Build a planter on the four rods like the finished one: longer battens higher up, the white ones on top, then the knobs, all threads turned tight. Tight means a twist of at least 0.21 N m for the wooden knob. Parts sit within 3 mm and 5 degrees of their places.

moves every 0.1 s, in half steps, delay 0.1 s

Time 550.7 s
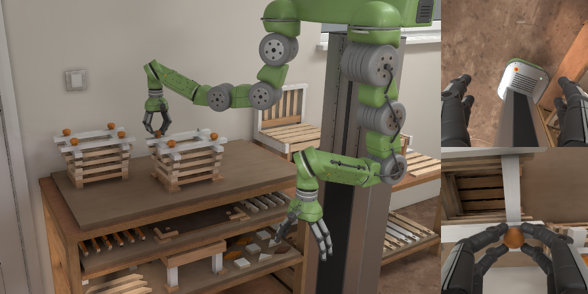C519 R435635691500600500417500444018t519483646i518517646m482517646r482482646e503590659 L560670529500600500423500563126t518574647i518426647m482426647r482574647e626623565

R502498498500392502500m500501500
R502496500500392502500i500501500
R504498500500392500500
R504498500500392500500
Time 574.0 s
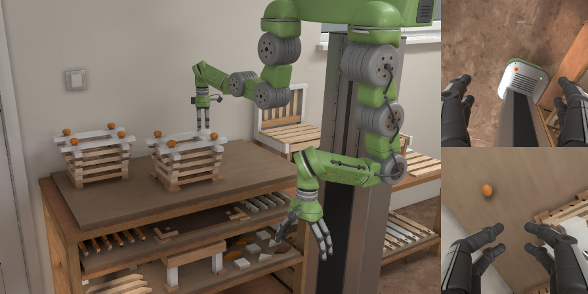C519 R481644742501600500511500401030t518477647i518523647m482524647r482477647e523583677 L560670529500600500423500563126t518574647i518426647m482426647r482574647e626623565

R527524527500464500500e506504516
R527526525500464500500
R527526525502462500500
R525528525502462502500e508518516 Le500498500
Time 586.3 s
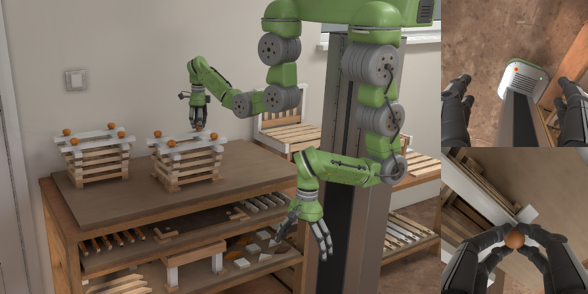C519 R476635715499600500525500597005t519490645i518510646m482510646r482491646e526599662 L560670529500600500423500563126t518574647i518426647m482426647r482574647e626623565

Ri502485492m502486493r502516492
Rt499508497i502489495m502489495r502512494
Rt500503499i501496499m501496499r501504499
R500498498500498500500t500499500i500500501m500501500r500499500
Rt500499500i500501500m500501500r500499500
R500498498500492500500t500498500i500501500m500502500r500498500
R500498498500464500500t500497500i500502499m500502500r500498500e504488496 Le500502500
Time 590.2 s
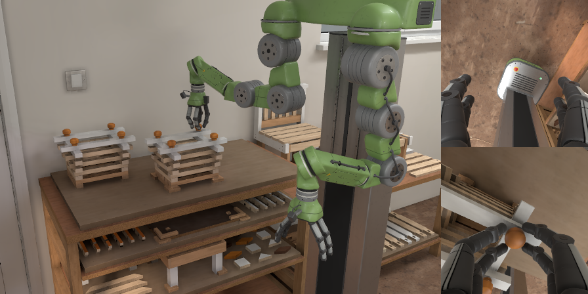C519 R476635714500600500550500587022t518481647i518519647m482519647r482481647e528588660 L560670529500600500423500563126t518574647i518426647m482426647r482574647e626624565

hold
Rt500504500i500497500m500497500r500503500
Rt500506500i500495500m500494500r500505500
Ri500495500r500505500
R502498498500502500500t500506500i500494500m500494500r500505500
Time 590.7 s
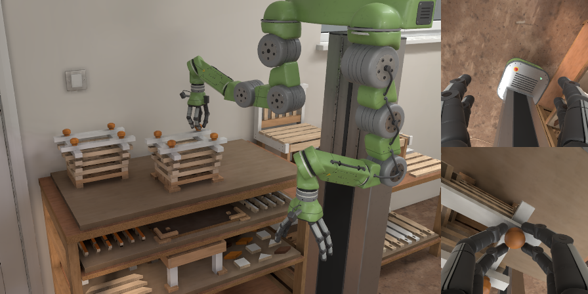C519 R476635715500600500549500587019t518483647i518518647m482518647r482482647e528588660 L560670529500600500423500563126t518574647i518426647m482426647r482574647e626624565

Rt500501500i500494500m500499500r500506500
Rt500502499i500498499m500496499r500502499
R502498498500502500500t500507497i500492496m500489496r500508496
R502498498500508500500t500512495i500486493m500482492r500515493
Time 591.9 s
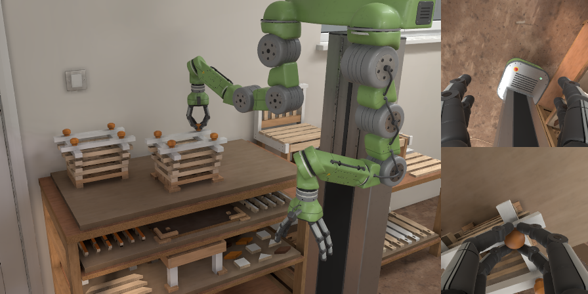C519 R476635715500600500600500502003t519492645i518511646m482511646r482489646e527593660 L560670529500600500423500563126t518574647i518426647m482426647r482574647e626624565

R500496498500610500500t499509496
R500496498500610500500e500498500
R500496498502610500500e500496498
R500496498500610500500e500496500
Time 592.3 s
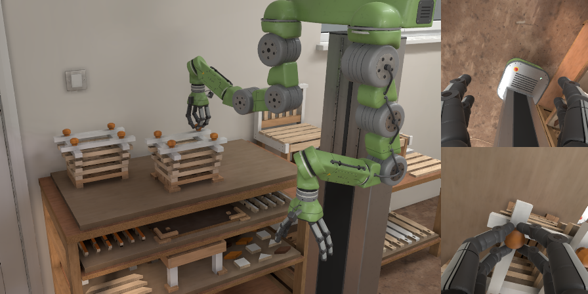C519 R476635715500600500569500428002t520493645i518511646m482510646r482489646e527595661 L560670529500600500423500563126t518574647i518426647m482426647r482574647e626623565

R502496498500610500500e498498500
R500498498500610500500e498498502
R500498498500610500500e498500500
R502496498500610500500e498498502
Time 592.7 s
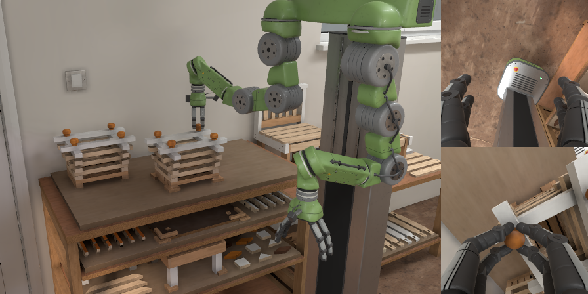C519 R476635715500600500494500400002t520493645i518511646m482510646r482489646e527594661 L560670529500600500423500563126t518574647i518426647m482426647r482574647e626623565

R502496498500610500500e498498502
R502496498500610500500e498498502
R502496498500610500500e498498500
R502498498500610500500e498498502
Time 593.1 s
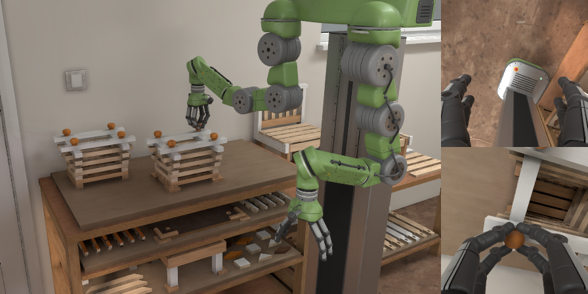C519 R476635715500600500423500436002t520493645i518511646m482510646r482489646e527594661 L560670529500600500423500563126t518574647i518426647m482426647r482574647e626623565

R502498498500610500500e500498500
R502496498500610500500e500498500
R502496498500610500500e500500500
R502498498500610500500e500502500
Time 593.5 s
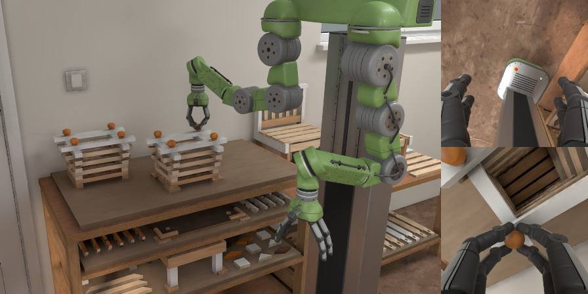C519 R476635715500600500401500513002t520493645i518511646m482510646r482489646e527594661 L560670529500600500423500563126t518574647i518426647m482426647r482574647e626623565

R502498498500610500500e500500500
R502498498500610500500e500500500
R502498498500610500500
R502498498500610500500e498512502
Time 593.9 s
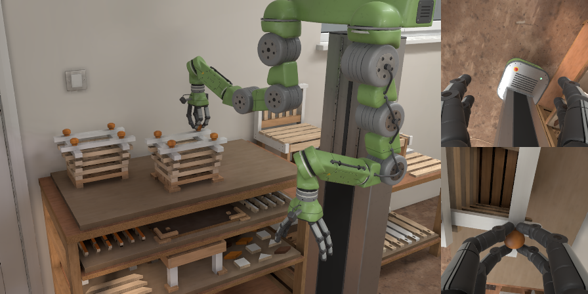C519 R476635715500600500434500575002t520493645i518511646m482510646r482489646e527594661 L560670529500600500423500563126t518574647i518426647m482426647r482574647e626623565

R502498498500600500500
R502498496500582500500
R502498496500548500500
R500498498500518500500
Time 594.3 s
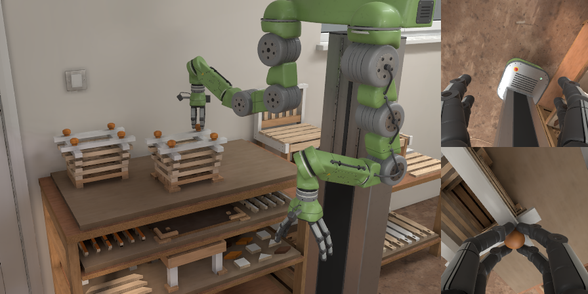C519 R476635715500600500511500599002t520493645i518511646m482510646r482489646e526597662 L560670529500600500423500563126t518574647i518426647m482426647r482574647e626623565

hold
Ri500485493m500485493r500516493
hold
Rt499504498i500490496m500490496r500511496
R502498498500498502500t499495500i500500499m500501499r500501499
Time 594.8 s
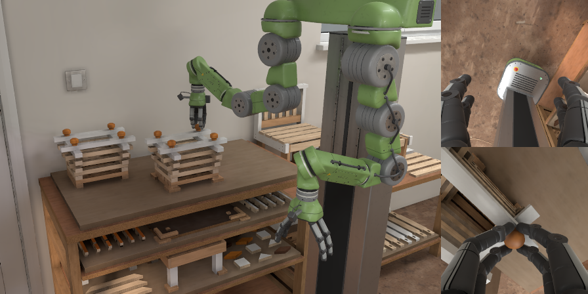C519 R476635715500600500519500598002t520493645i518511646m482510646r482489646e526598662 L560670529500600500423500563126t518574647i518426647m482426647r482574647e626623565

Rt499489502i500507501m500508501r500494501
R502498498500492500500t499488502i500508501m500509501r500493501
R500498498500464500500t499490502i500508501m500509501r500493501
R500498498500434500500t499496500i500505500m500506500
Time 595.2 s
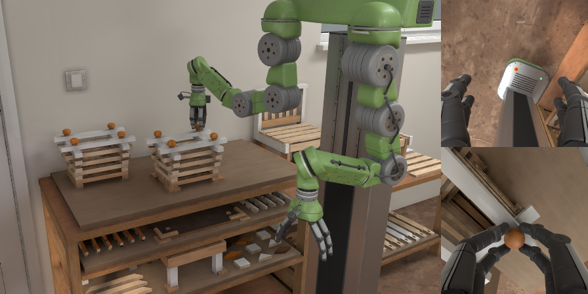C519 R476635715499600499516501599016t519484646i518516646m482515646r482484647e526598662 L560670529500600500423500563126t518574647i518426647m482426647r482574647e626623565

R502498498502410500500t499500500i500501500m500502500r500499500
R504498498502396500500t500501500m500499500e506476494 Le498500500
R502498498500390500500t500501500
R502496498500390500500
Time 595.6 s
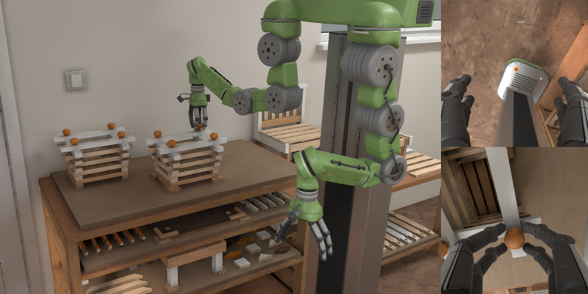C519 R476635714500600500455500590023t518480647i518520647m482520647r482481647e527594661 L560670529500600500423500563126t518574647i518426647m482426647r482574647e626623565

R502498500500390500500
R502498500500390500500
R502500498500388500500
R502500498500388500500
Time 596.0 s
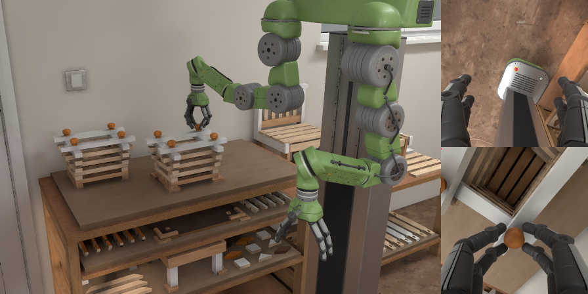C519 R476635715500600500404500528023t518481647i518519647m482519647r482481647e528590660 L560670529500600500423500563126t518574647i518426647m482426647r482574647e626623565

R502498498500390500500e500494500
R502496498500390500500e498500502
R502498500500390500500
R502498500500390500500e500498500
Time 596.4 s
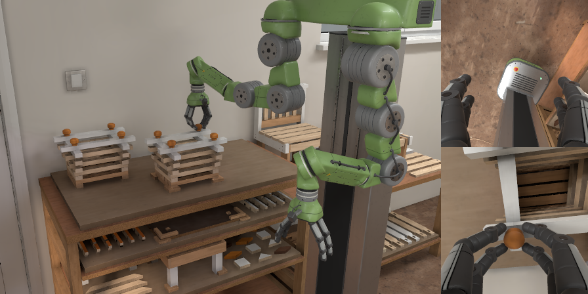C519 R476635714500600500415500448023t518481647i518519647m482519647r482481647e528588660 L560670529500600500423500563126t518574647i518426647m482426647r482574647e626624565

R502498498500390500500e500504500
R502498498500388500500e500502500
R502498498500388500500e500500500
R502498498500388500500e500500500
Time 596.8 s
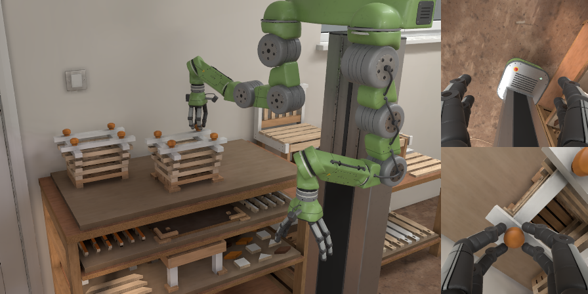C519 R476635714500600500481500402023t518481647i518519647m482519647r482481647e528588660 L560670529500600500423500563126t518574647i518426647m482426647r482574647e626624565

R502498498500390500500e500500500
R502498498500390500500e500500500
R502500500500388500500e500504500
R502498500500388500500
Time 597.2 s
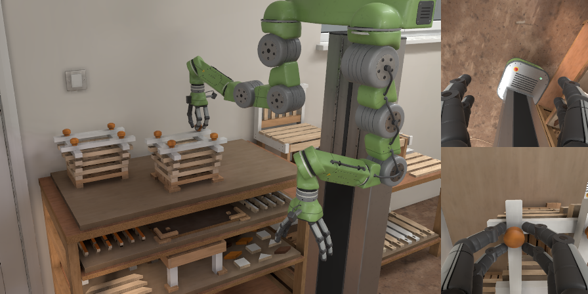C519 R476635714500600500551500414023t518481647i518519647m482519647r482481647e528588660 L560670529500600500423500563126t518574647i518426647m482426647r482574647e626624565

R502498498500390500500e502500500 Le500498500
R502498498500390502500e500506500
R502498498500388502500e500502500
R502498498500388500500e500498500
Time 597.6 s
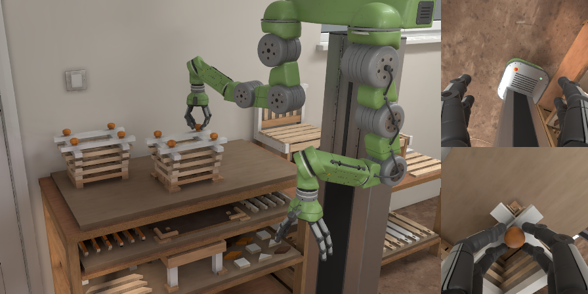C519 R476635714500600500598500479023t518481647i518519647m482519647r482481647e528588660 L560670529500600500423500563126t518574647i518426647m482426647r482574647e626624565

R502498500500388500500e498500502
R502500500500392500500
R502498498500400500500e502494500
R502498498500416500500e500498500
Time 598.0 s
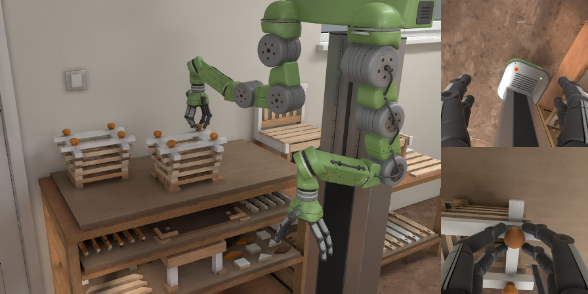C519 R476635715500600500575500566023t518481647i518519647m482519647r482481647e528588660 L560670529500600500423500563126t518574647i518426647m482426647r482574647e626624565

R502498498500450500500
R502498500
hold
hold
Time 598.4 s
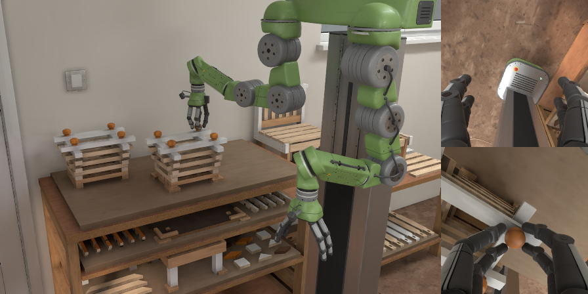C519 R476635714500600500543500590023t518481647i518519647m482519647r482481647e528587660 L560670529500600500423500563126t518574647i518426647m482426647r482574647e626624565

Rt500503500i500497500m500497500r500504500
Rt500505500i500495500m500495500r500506500
R502498498500502502500t500505500i500495500m500495500
Rt500505500i500495500m500495500r500506500
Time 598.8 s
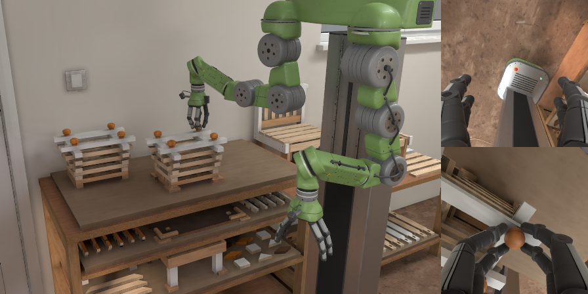C519 R476635714500600500543500590016t518484647i518516647m482516647r482484647e528587660 L560670529500600500423500563126t518574647i518426647m482426647r482574647e626624565

R502498498500502500500t500505500i500495500m500495500r500506500
Rt500505500i500498500m500494500r500506500
Rt500503499i500495498m500495498r500505498
R502500500500506500500t500507496i500488494m500488494r500512494
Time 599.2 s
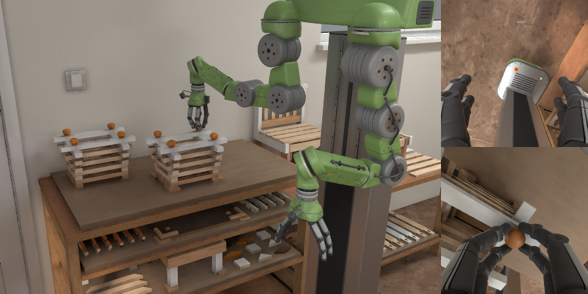C519 R476635714500600500544500590010t518488647i518514647m482513648r482488648e528587659 L560670529500600500423500563126t518574647i518426647m482426647r482574647e626624565

R502500500500534500500t500508496i500486494m500486493r500513493
R502498498500564500500t500508496i500488495
R500496498500588500500m500489495r500510495
R500496498500604500500
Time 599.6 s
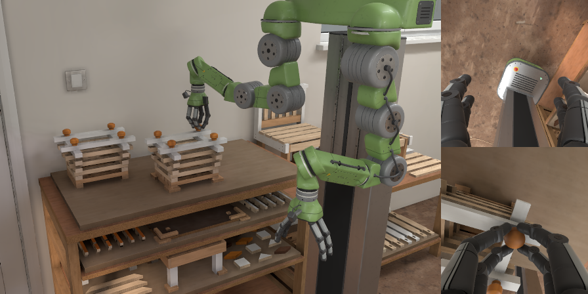C519 R476635714500600500571500570007t519489646i518512646m482511646r482491646e528589660 L560670529500600500423500563126t518574647i518426647m482426647r482574647e626624565

R502496498502610500500t500508496i500487495m500487494r500511495
R502496498502612500500t499510496i500486494m500485494r500513494
R502496498500612500500t499511495i500484493m500484493r500515493
R502496498500610500500e496504504
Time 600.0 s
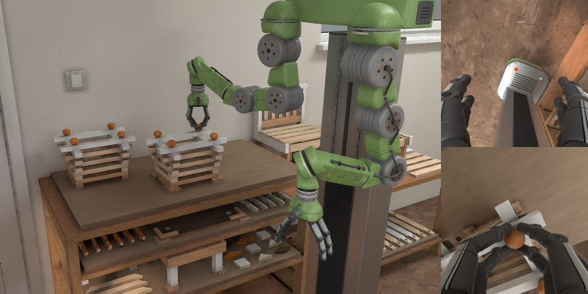C519 R476635714500600501600500496006t519489646i518511646m482511646r482491646e527593660 L560670529500600500423500563126t518574647i518426647m482426647r482574647e626624565

R502496498500610500500
R502496498500612500500e498500502
R502498498500612500500e500496500
R502498498500610500500e500496500
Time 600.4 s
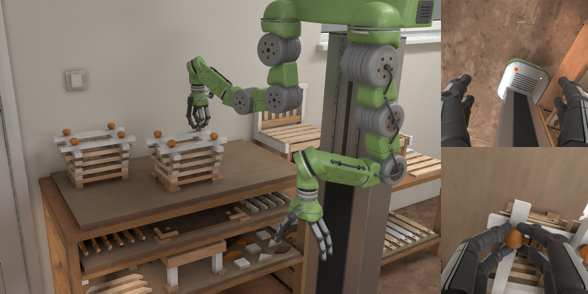C519 R476635714500600500565500424006t519489646i518511646m482510646r482491646e527595661 L560670529500600500423500563126t518574647i518426647m482426647r482574647e626623565

R502496498500610500500e498498502
R502496498500612500500e498498502
R502498498500612500500e498500500
R502496498500612500500e500498500
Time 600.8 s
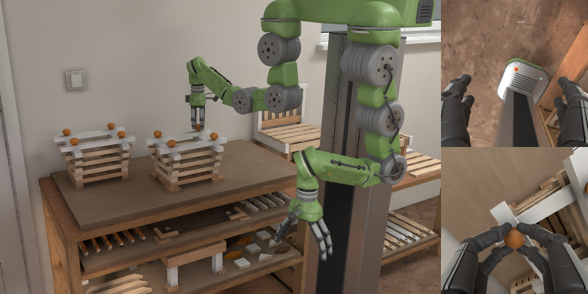C519 R476635715500600500487500401006t519489646i518511646m482510646r482491646e527594661 L560670529500600500423500563126t518574647i518426647m482426647r482574647e626623565

R502496498500612500500e500498500
R502498498500612500500e500500502
R502496498500610500500e498500502
R502496498500610500500e500500500
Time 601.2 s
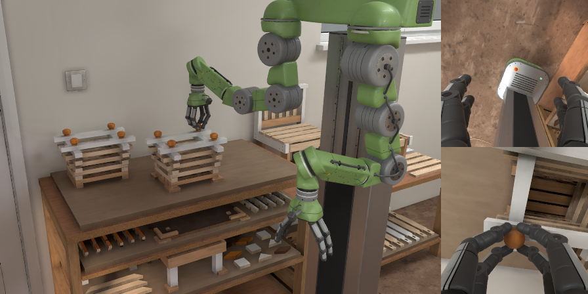C519 R476635715500600500418500442005t519489646i518511646m482510646r482491646e527594661 L560670529500600500423500563126t518574647i518426647m482426647r482574647e626623565

R502498498500612500500e500498500
R502498498500612500500e500500500
R502498498500612500500e500502500
R502496498500612500500e500500500
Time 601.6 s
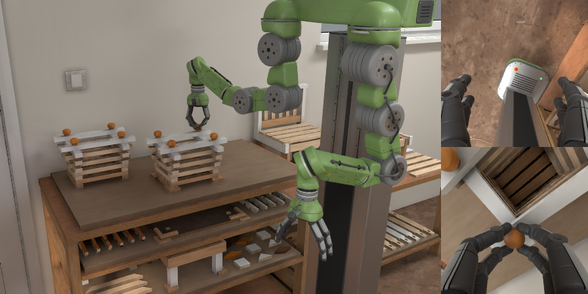C519 R476635715500600500402500521005t519489646i518511646m482510646r482491646e527594661 L560670529500600500423500563126t518574647i518426647m482426647r482574647e626623565

R500496498500610500500e500500500
R500498498500610500500e502500498
R500498496502612500500
R500498498502610500500e500512500
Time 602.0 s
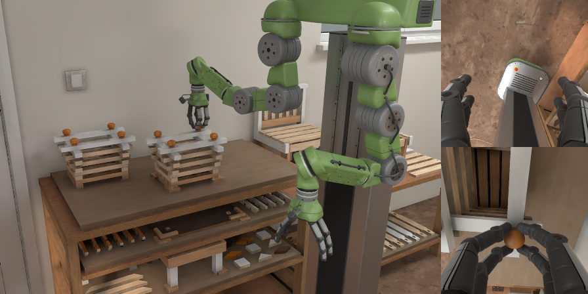C519 R476635715500600499450501587005t519489646i518511646m482510646r482491646e527595661 L560670529500600500423500563126t518574647i518426647m482426647r482574647e626623565

R500498498500598502500
R500498498500582502500
R500498498500550500500
hold
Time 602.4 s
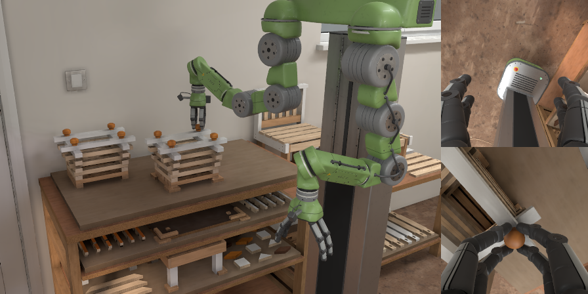C519 R476635715499600500515500599005t519489646i518511646m482510646r482491646e526598661 L560670529500600500423500563126t518574647i518426647m482426647r482574647e626623565

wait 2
Rt499506498i501492497m501492497r501508497
Rt500499500i500499500m500499500r500501500
Ri500501500m500501500r500499500
R500498498500492500500t500498500i500501500m500501500r500499500
R500498498500464500500i500502499m500502499r500498499
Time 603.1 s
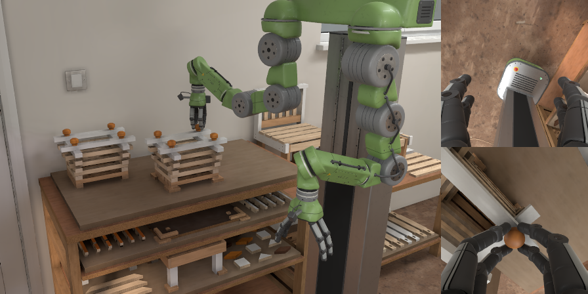C519 R476635715500600500518500598009t519488646i518512646m482512646r482489647e526598662 L560670529500600500423500563126t518574647i518426647m482426647r482574647e626623565

R500498498500432500500t500497499i500502499m500502499r500498499
R500498498500408500500t500494500i500505500m500506500r500493500
R502498498500394500500i500506500m500507500r500493500
R502500498500388500500i500504501m500506501r500493500e506474494 Le498500500
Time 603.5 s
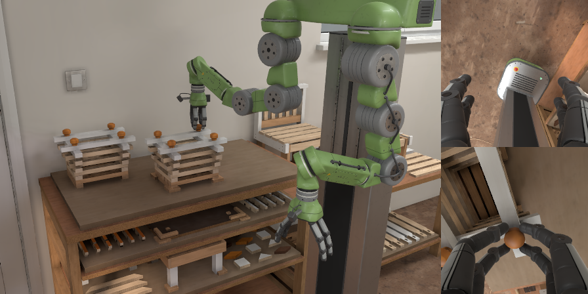C519 R476635715500600500475500597015t519485646i518515646m482515646r482485646e527596661 L560670529500600500423500563126t518574647i518426647m482426647r482574647e626623565

R502500498500388500500m500503500r500497500
R502498498500390500500m500500501r500501500
R502498500500390500500m500499500r500502500
R502498500500390500500
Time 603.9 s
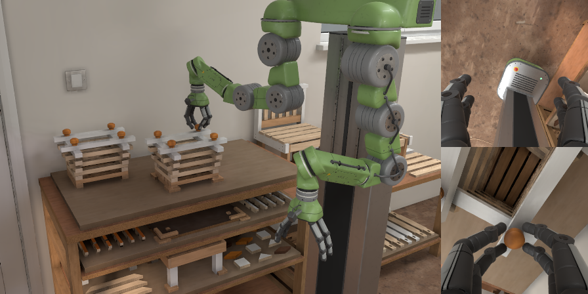C519 R476635714500600500407500537022t519481646i518519647m482520647r482480646e527591660 L560670529500600500423500563126t518574647i518426647m482426647r482574647e626623565

R502498498500388500500
R502498498500388500500e502496498
R502498498500390500500
R502498500500390500500e500500500
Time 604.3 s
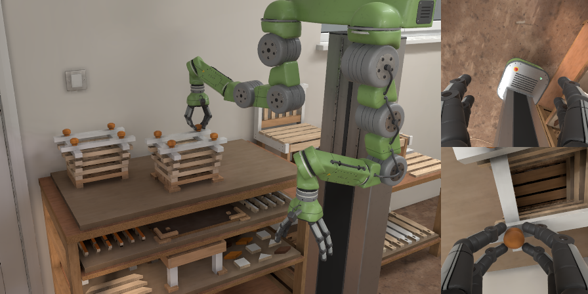C519 R476635714501600500406501466022t519481646i518519647m482519647r482481646e528588660 L560670529500600500423500563126t518574647i518426647m482426647r482574647e626623565

R502498500500390500500e500504500
R502498500500390500500
R502498498500388500500e500500500 Le500498500
R502498498500388500500e500506500
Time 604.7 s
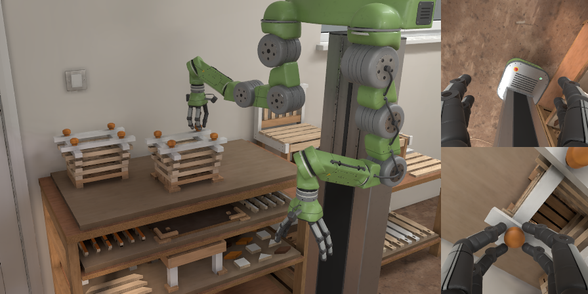C519 R476635715501600500471500404022t519481646i518519647m482519647r482481646e528588660 L560670529500600500423500563126t518574647i518426647m482426647r482574647e626624565

R502498498500388500500e500504500
R502498498500390500500
R502498498500390500500e500502500 Le500498500
R502500498500388500500e500506502
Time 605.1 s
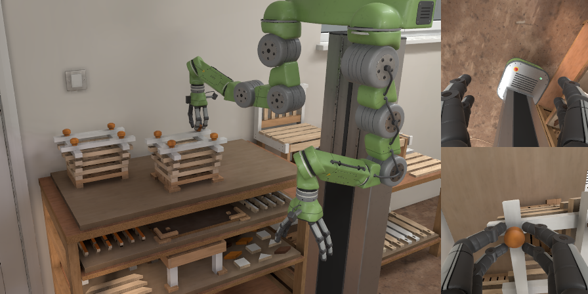C519 R476635714500600500542500409022t519481646i518519647m482519647r482481646e528588659 L560670529500600500423500563126t518574647i518426647m482426647r482574647e626624565

R502498500500388500500
R502498500500390500500e500498500
R502498498500390500500e500506502
R502498498500390500500e500504500
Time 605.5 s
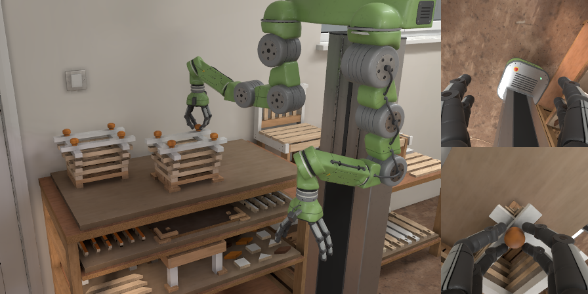C519 R476635715500600500598500480022t519481646i518519647m482519647r482481646e528588659 L560670529500600500423500563126t518574647i518426647m482426647r482574647e626624565

R502498498500388500500e500500500
R502500498498388500500e500500500
R502500498498392500500
R502498500500400502500e502490500
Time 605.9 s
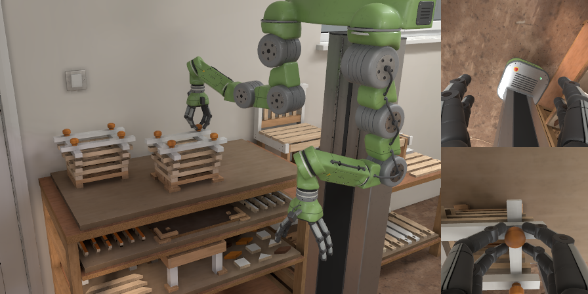C519 R476635714500600500581500559022t519481646i518519647m482519647r482481646e528588660 L560670529500600500423500563126t518574647i518426647m482426647r482574647e626624565

R502498500500416502500
R502498498500450500500e500502500 Le500498500
hold
hold
